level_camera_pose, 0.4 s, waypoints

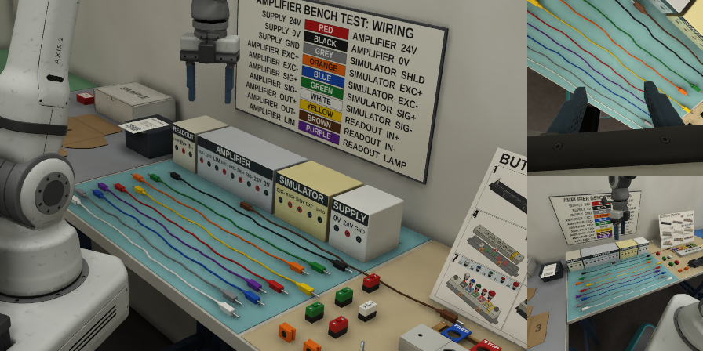R -92 411 1349, 0 100 -1, 99 0 -12, 63. Base. Camera 700, 2 40 92, 100 -4 0
R477603587500600499599500488063 B500500500

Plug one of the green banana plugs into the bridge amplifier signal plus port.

R461627611500600499597500526024
